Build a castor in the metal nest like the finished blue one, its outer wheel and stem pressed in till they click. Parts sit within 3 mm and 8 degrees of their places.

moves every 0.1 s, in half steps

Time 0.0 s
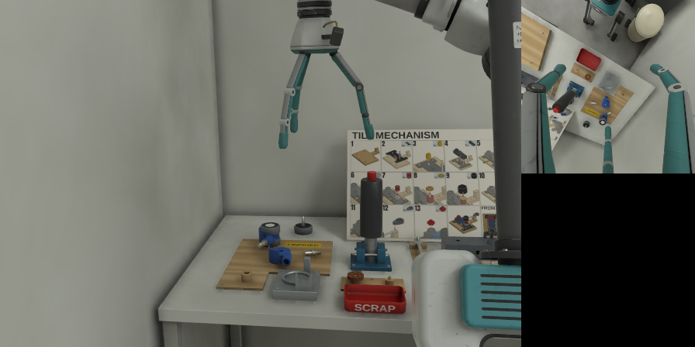C514 R525544494500600500401500516175t500404700i583548700m417548700e596508449

R500498498
R500500498
Re501500506
R500502498e505494505
Re507486503
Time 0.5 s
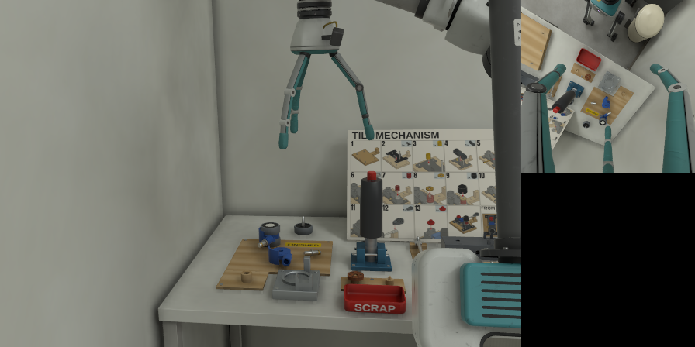C514 R525544494500600500401500516175t500404700i583548700m417548700e597508449

R500500498e509480503
Re510474502
Re512470500
Re512466500
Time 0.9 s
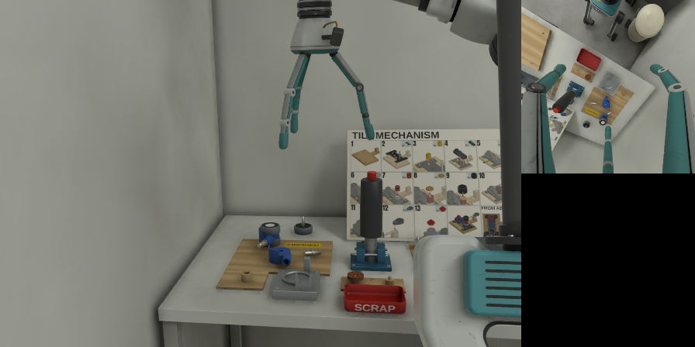C514 R525544494500600500401500516175t500404700i583548700m417548700e598503449

Re512464498
Re512464498
Re510464499
Re510464499
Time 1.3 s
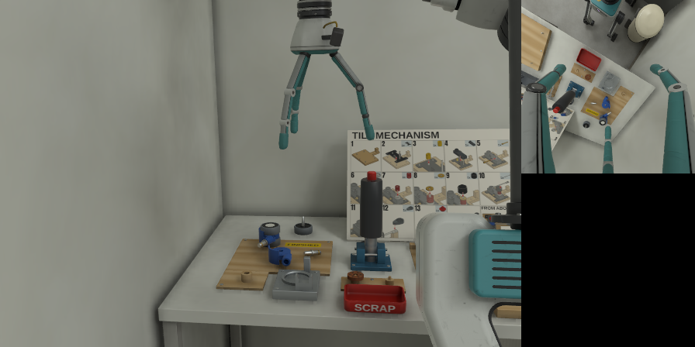C514 R525544494500600500401500516175t500404700i583548700m417548700e600497448

Re508462497
Re507462495
R499498496e505462495
Re503466495
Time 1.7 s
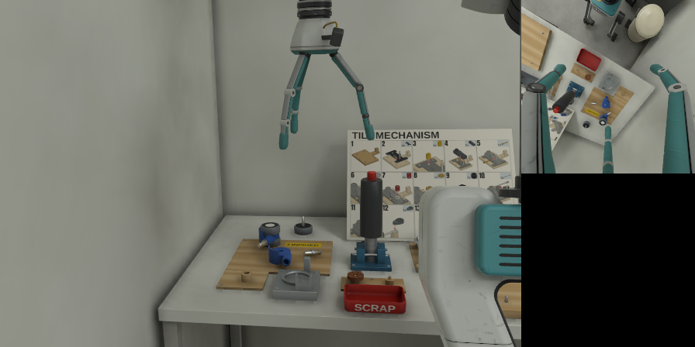C514 R525544494500600500401500516175t500404700i583548700m417548700e601490446

Re504470497
R498496498e502478500
Re500484500
hold
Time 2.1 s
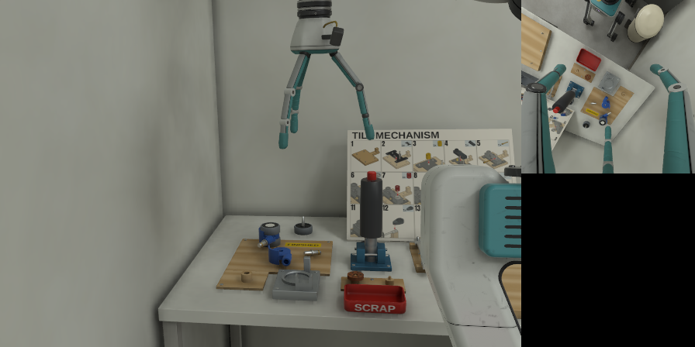C514 R525544493500600500401500516175t500404700i583548700m417548700e602486446

hold
hold
hold
R499496496
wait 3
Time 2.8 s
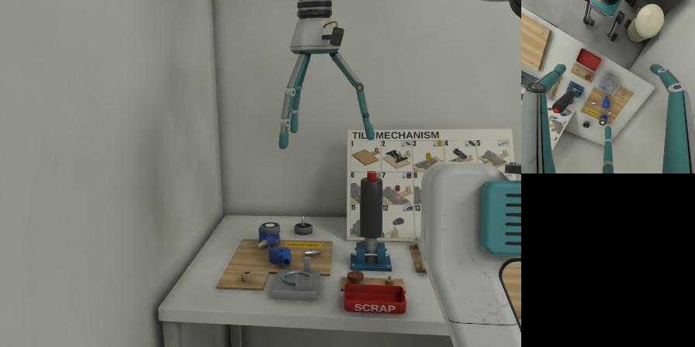C514 R525544494500600500401500516175t500404700i583548700m417548700e602485446

B501499501
R497498496500502500500 B501497503
R500498498 B502495505
R501498496500504500500 B504494507
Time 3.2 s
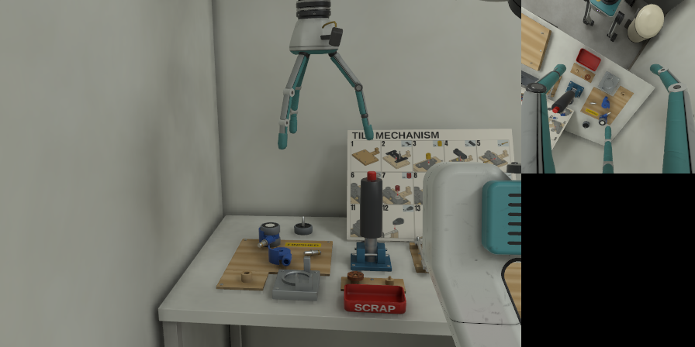C514 R524544493500600500401500516175t500404700i583548700m417548700e602485446

R501496496500504500500 B505492509
R502498498500506500500 B505491511
R501496496500506500500 B506489513
R501496496502508500500 B507488514
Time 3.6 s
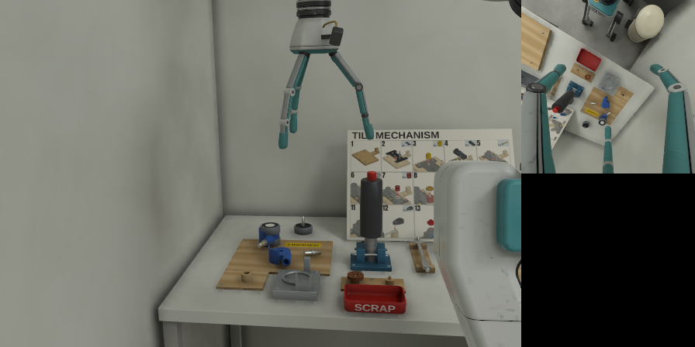C514 R524544493500600500401500515175t500404700i583548700m417548700e604485449

R499498496500508500500 B507488515
R501498496500508500500 B508487515
R497498494500508500500 B508487515
R499498496500508500500 B508486516
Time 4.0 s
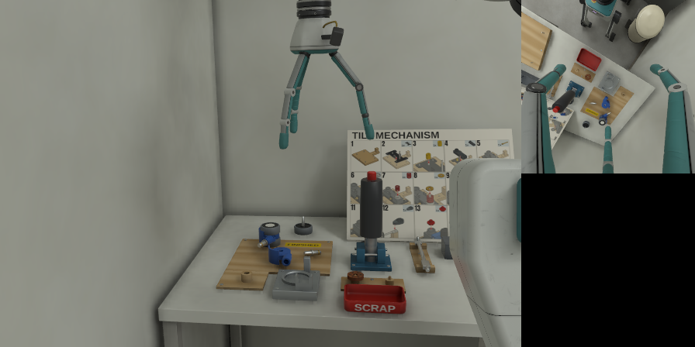C514 R525544494500600500401500515175t500404700i583548700m417548700e606485452

R499498496500508500500 B508487516
R499498494500508500500 B508487516
R499498496500508500500 B507488514
R497498496500508500500 B507488513
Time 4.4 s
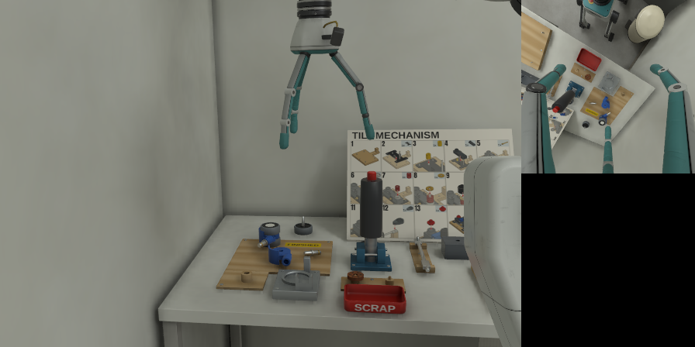C514 R525544494500600500401500515175t500404700i583548700m417548700e608485456

R497498496502508500500 B506489512
B505490511
R499498496500506500500 B504492509
B504494508
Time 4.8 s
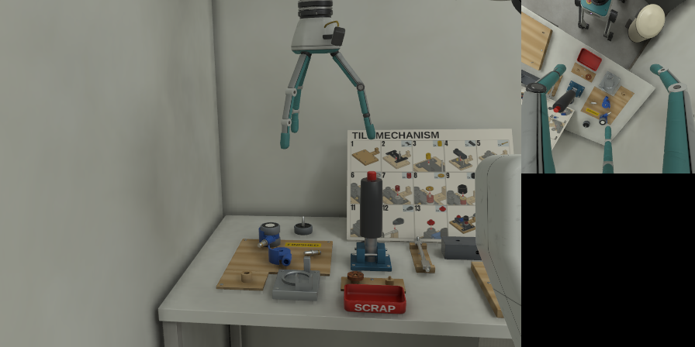C514 R525544494500600500401500515175t500404700i583548700m417548700e609484459

R497498496500504500500 B503496506
hold
hold
R497498496 B500500501
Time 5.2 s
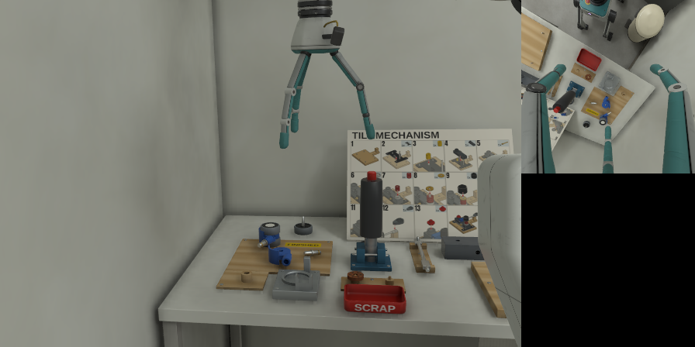C514 R525544493500600500401500516175t500404700i583548700m417548700e609484459

R500500500
R502500502500502500500 B500499502
R507498503 B500499504
R507498503 B500499505
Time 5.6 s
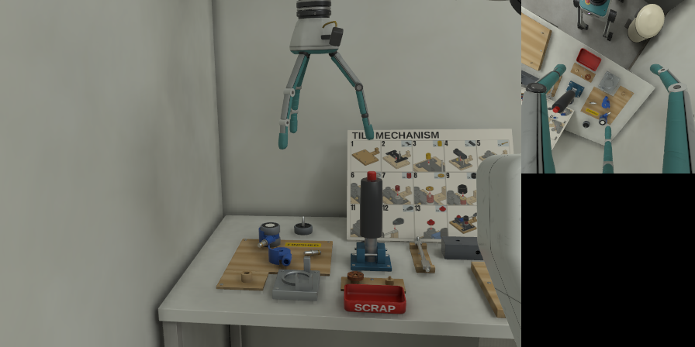C514 R524544493500600500401500516175t500404700i583548700m417548700e609484460

R509498505500504500500 B500499505
R511498504 B500499506
R513498504500504500500 B500499508
R515498506500504500500e510496502 B501499509
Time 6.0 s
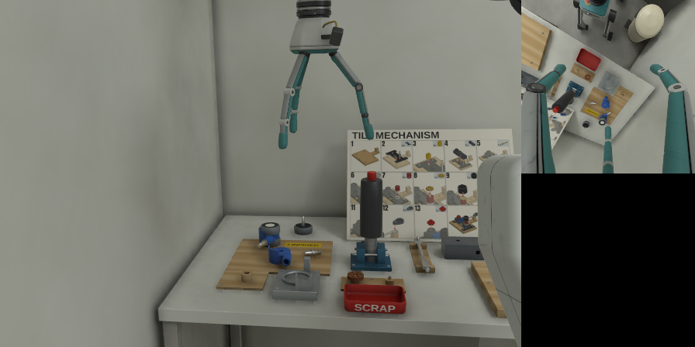C514 R524544493500600500401500515175t500404700i583548700m417548700e610484461

R515498508500504500500 B501499509
R518498509500506500500 B500499509
R520498509500506500500 B500499511
R522498511500506500500 B500499512
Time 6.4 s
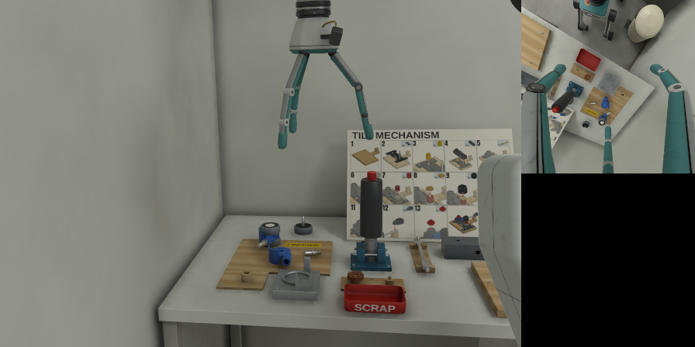C514 R524544493500600500401500515175t500404700i583548700m417548700e610483462

R522498513500506500500 B500499513
R524498515500508500500 B500498513
R526498512500508500500 B501498514
R529498516500508500500 B501498515
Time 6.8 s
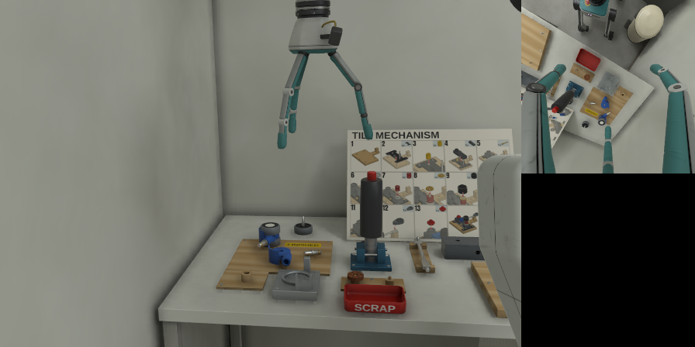C514 R524544493500600500401500515175t500404700i583548700m417548700e611483464

R529498516500508500500e523496505 B501498516
R531498516502510500500 B500498516
R533498515502510500500 B500498517
R533498517500510500500 B501498518
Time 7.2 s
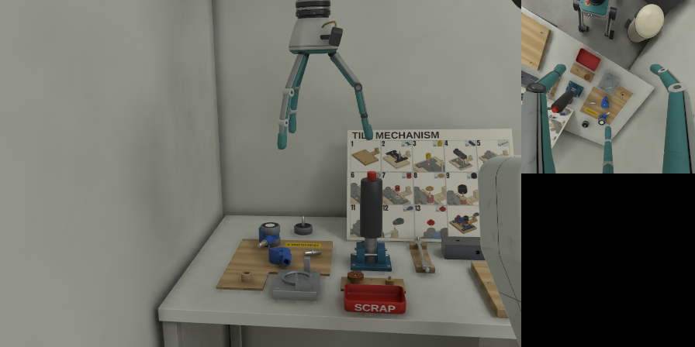C514 R524544493500600500401500515175t500404700i583548700m417548700e611481466

R534498521500510500500 B501498519
R536500521500510500500 B501497519
R537498521500510500500 B500497520
R539496520500512500500e532496509 B500497521
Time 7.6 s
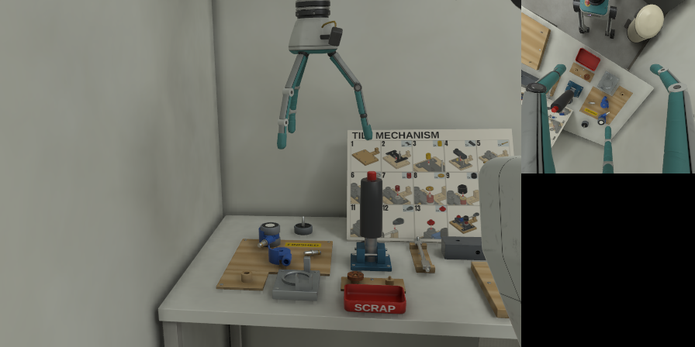C514 R524544493500600500401500515175t500404700i583548700m417548700e613481469

R540498522500512500500e532496509 B501498521
R540498522500512498500e531496507 B501498521
R540500522500512498500e533496507 B501498522
R540498522500512500500 B500497523
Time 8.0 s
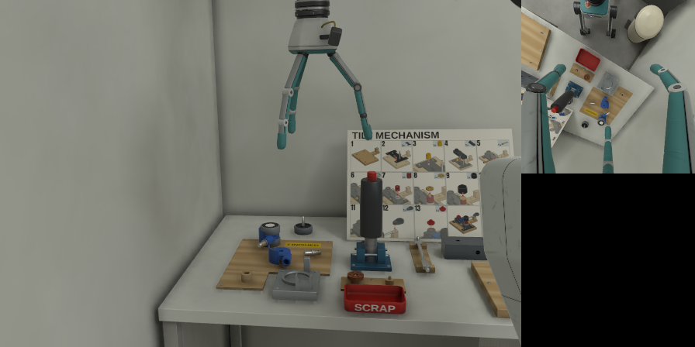C514 R524544493500600500401500515175t500404700i583548700m417548700e613480472

R542498524502512500500 B501497523
R544498526500512500500 B501497523
R544498526500514500500 B501497523
R544498526500514500500 B500497524
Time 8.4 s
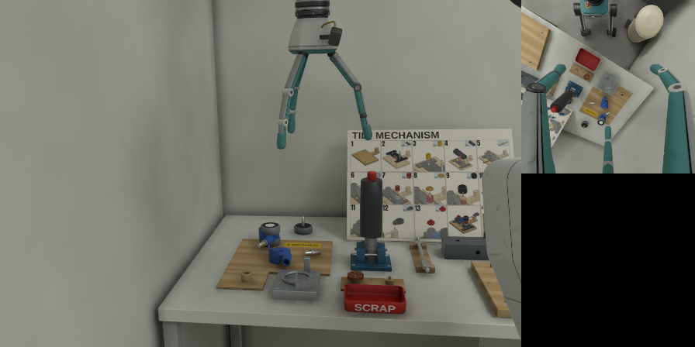C514 R524544493500600500401500515175t500404700i583548700m417548700e614479476

R546498525500514500500e540496510 B501497524
R546498525502514498500 B501497524
R547498527500514498500 B501497525
R546498525500514500500 B500497525
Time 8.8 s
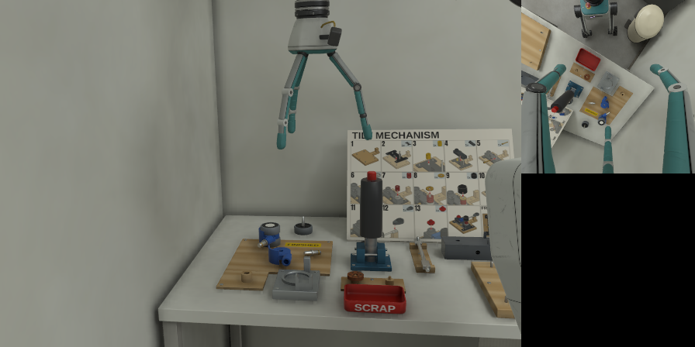C514 R524544493500600500401500515175t500404700i583548700m417548700e614478479

R546498525500514500500 B501497525
R548498525500514500500 B501497525
R549498527500514500500e544498510 B501497525
R549498527500514500500e544496508 B500497525
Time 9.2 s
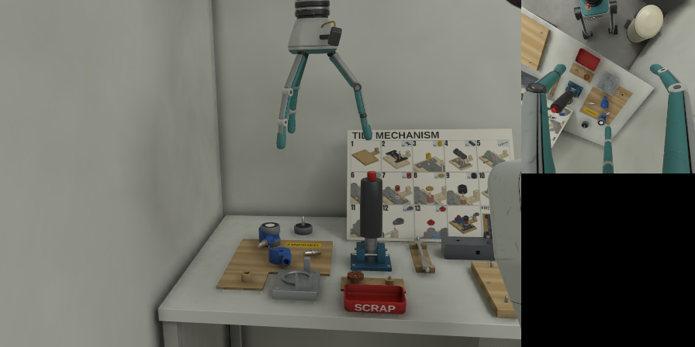C514 R524544493500600499401500515175t500404700i583548700m417548700e615478483

R548498525502514500500 B501497526
R546498525502514500500 B501497526
R547498527500514500500 B501496525
R549498527500514498500 B500496525
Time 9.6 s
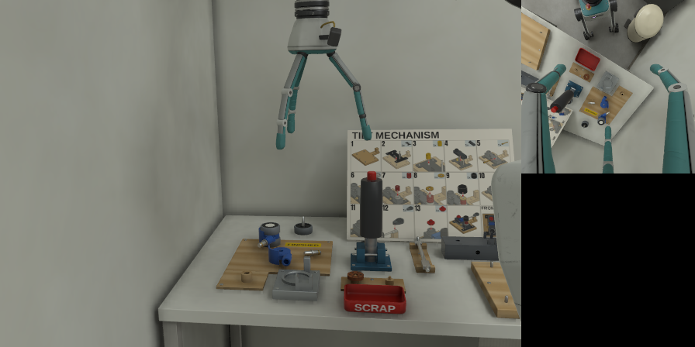C514 R523544493500600500401500515175t500404700i583548700m417548700e615477487

R551498527500514500500 B501497525
R549498527500512500500e542500510 B501497524
R544498526500514500500 B501497524
R546498523500514500500 B501497524
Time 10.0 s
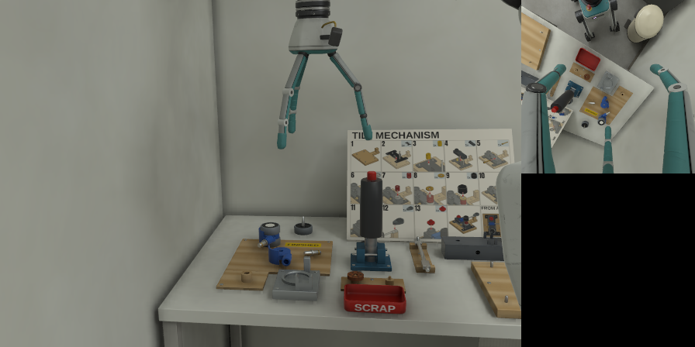C514 R524544493499600500401499515175t500404700i583548700m417548700e616477491

R546496523500514500500 B501497524
R546498525500512498500 B500497524
R544498526502512498500 B500497524
R544498524502512500500 B501498523
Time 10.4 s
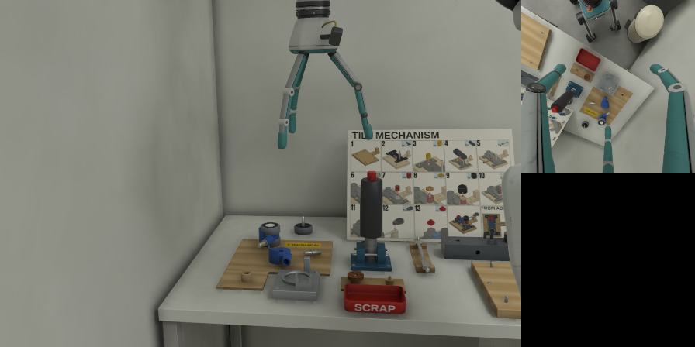C514 R524544493500600500401500515175t500404700i583548700m417548700e616478495

R542498524502512500500e542504510 B501498522
R542498524500512500500e542504510 B501497522
R543498520500512500500 B501497521
R542498522500512500500 B501497521
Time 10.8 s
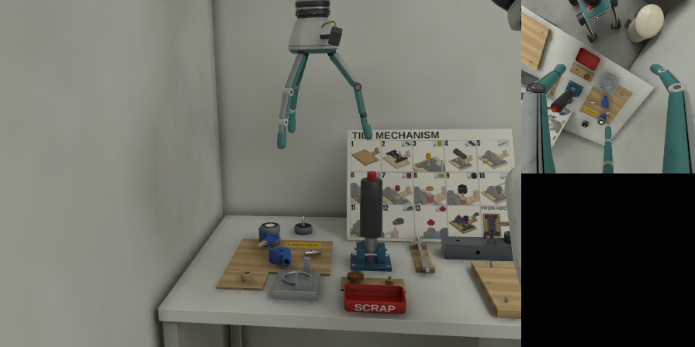C514 R524544493500600500401500515175t500404700i583548700m417548700e615478498

R540498522500512500500 B500498520
R537498521500512500500 B500498520
R537496519500512500500 B500498519
R537498519500510498500 B501497519
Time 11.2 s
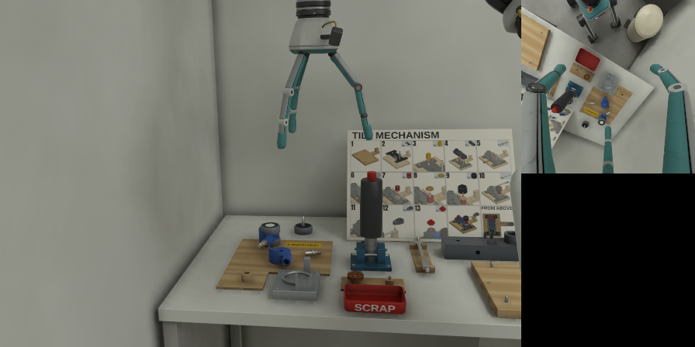C514 R524544493499600500401499516175t500404700i583548700m417548700e615479502

R537498519500510498500e534506509 B501497518
R535498519500510500500e533504507 B501498517
R533498515502510500500 B500498516
R530496514502508500500 B500498516
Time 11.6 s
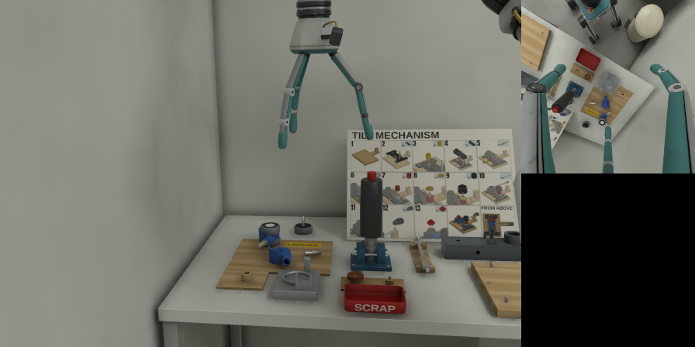C514 R524544494500600500401500516175t500404700i583548700m417548700e615479504

R528498514500508500500 B500498515
R528498514500508500500 B501499514
R526498514500508500500 B501499513
R524498513 B500498512
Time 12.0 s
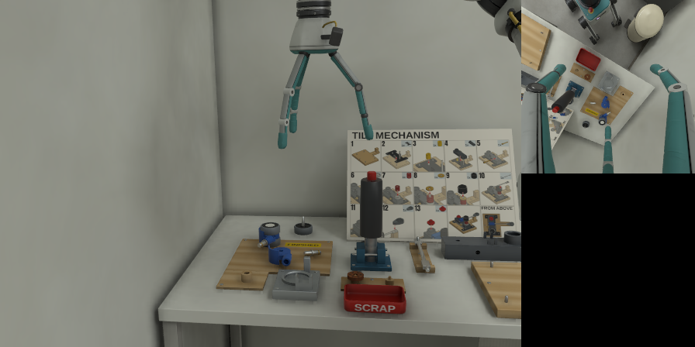C514 R524544493500600500401500516175t500404700i583548700m417548700e615481507

R524498511500506500500 B500498512
R524498511500506500500 B500499511
R522498509500506500500 B500499510
R519498507500506500500 B500499509
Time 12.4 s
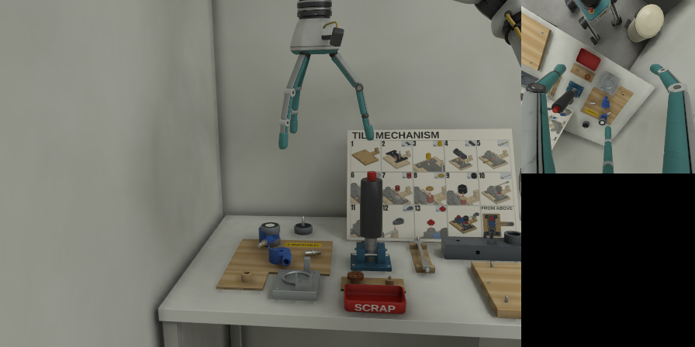C514 R525544493500600500401500516175t500404700i583548700m417548700e615482509

R517496506 B501499508
R515498506500504500500 B501499507
R513498504502504498500 B500499506
R512498502 B500499505
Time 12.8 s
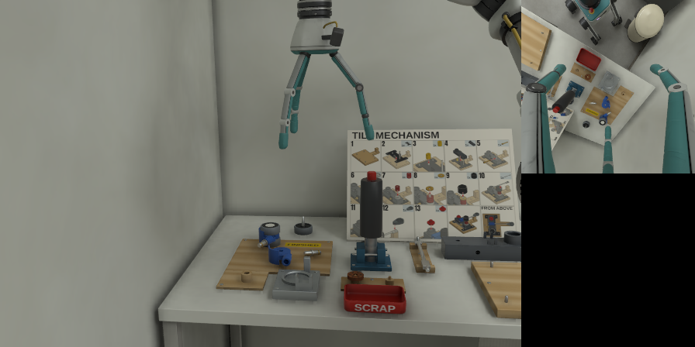C514 R525544494500600500401500516175t500404700i583548700m417548700e614483510

R510496502e510500500 B500499504
R506498501500502500500 B500500504
R506498501
B500500501
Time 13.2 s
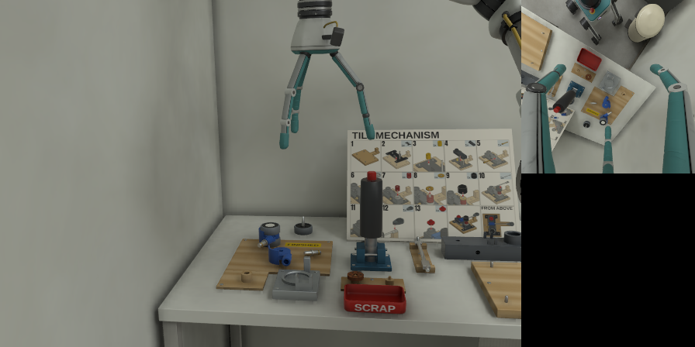C514 R525544494500600500401500516175t500404700i583548700m417548700e614482510

hold
hold
R501510518t500503500i497499500m503499500e499524522
R500524540t500509500i492496500m508496500e498548543
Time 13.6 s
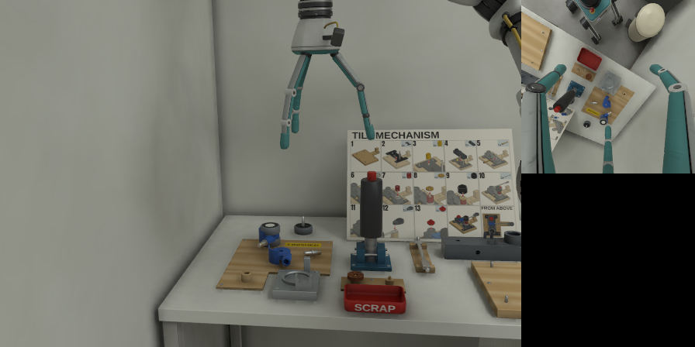C514 R525544495500600500401500516175t500406700i581547700m419547700e614483511

R501544573t500512500i490494500m510494500e496580565
R500560597t500511500i491494500m509494500
R501568613t500511500i491494500m509494500
R502572619t500511500i490495500m509495500
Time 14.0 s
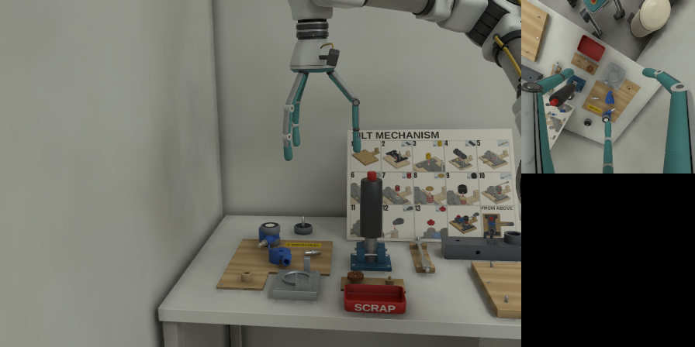C514 R525554510500600499401500516145t500421700i569539700m431539700e615495520

R502574621t500511500i490495500m510495500
R502576621t500511500i490495500m510495500e509558533
R500576621t500511500i491494500m510494500e506550527
R502574621t500511500i491494500m509494500
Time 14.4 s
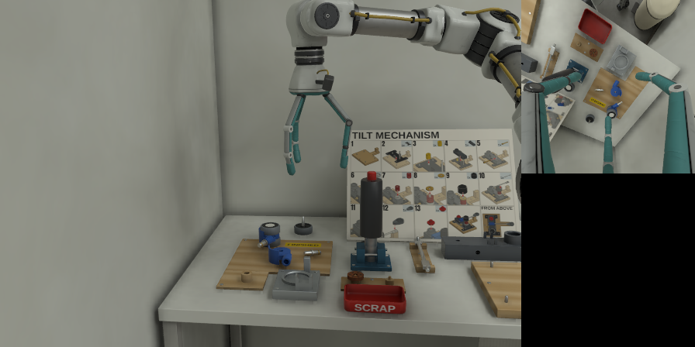C514 R525566530500600499401500516116t500436700i556533700m444533700e616504526

R500574621t500511500i490494500m510494500
R502574623t500511500i490494500m510494500
R502576623t500511500i490494500m510494500
R500576623t500512500i490494500m510494500e480538515
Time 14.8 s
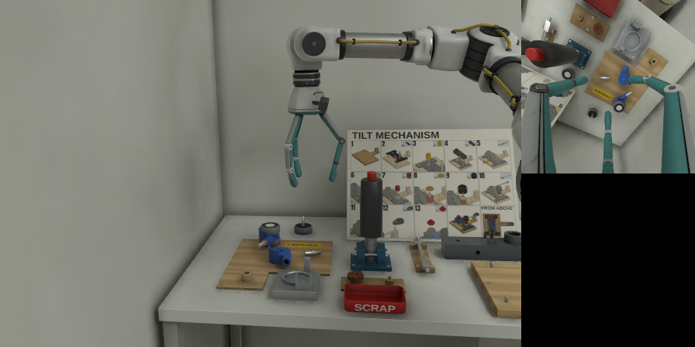C514 R525578550500600499401500516088t500450700i544525700m456525700e615511529

R500574623t500511500i490494500m510494500
R500574623t500505499i493496499m507496499
R502574623t500519496i476486495m524486495
R502574623t500502500i498499500m502499500e452556515
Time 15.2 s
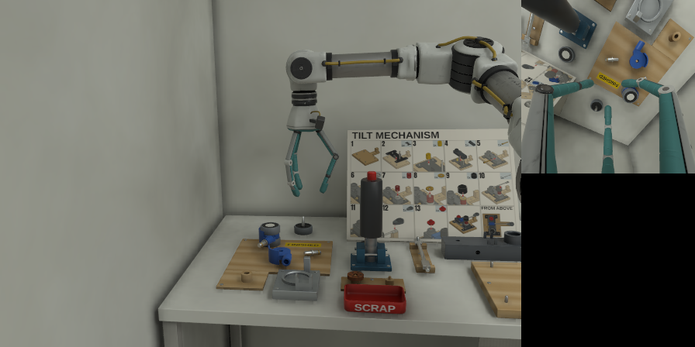C514 R525591570500600499401501516049t500467698i526515697m474515697e611517532

R502574623t500498501i503502501m497502501
R502574623
R502574621
R500570611
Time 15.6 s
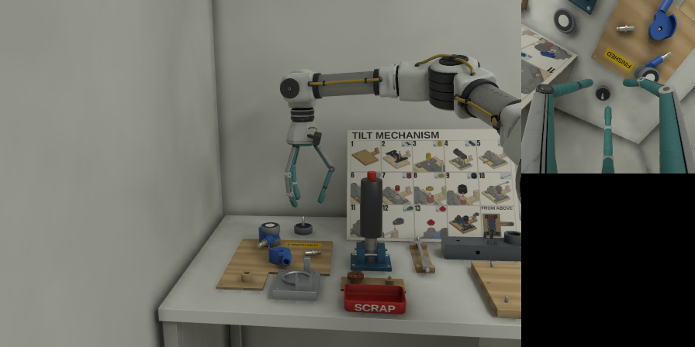C514 R526603590500600499401501516067t500460699i535520699m465520699e601525533

R501566585
R502560554
R502540526
R503520508
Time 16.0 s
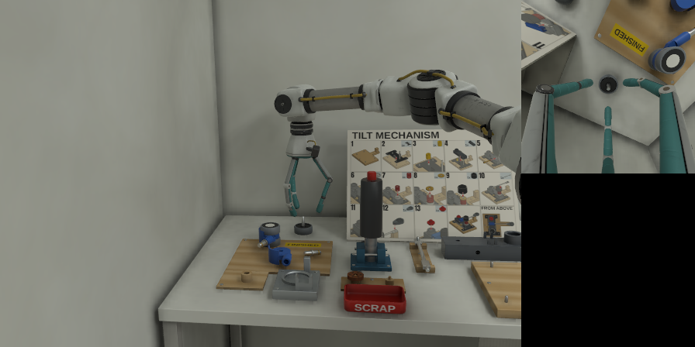C514 R526612600500600499401500516068t500460699i535520699m465520699e591532533

hold
hold
hold
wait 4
R503492491
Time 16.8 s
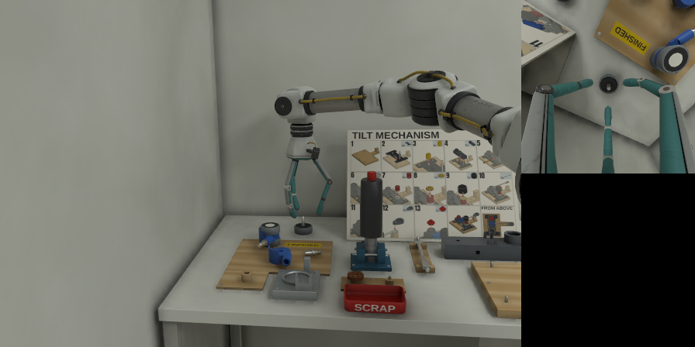C514 R526613600500600500401500516068t500460699i535520699m465520699e591533533

hold
hold
hold
hold
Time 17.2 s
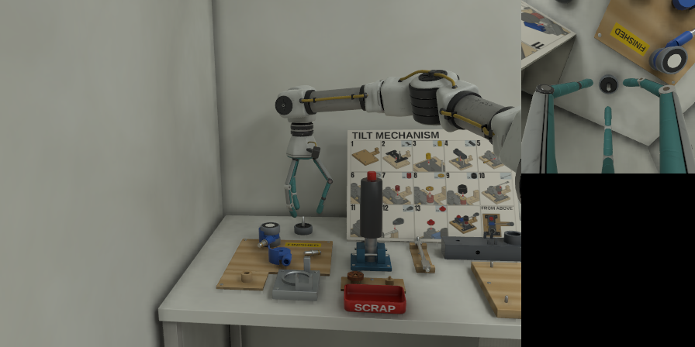C514 R526612599500600500401500516068t500460699i535520699m465520699e591532533

R501512494
R501526494e486514498
R501540494
R501544494
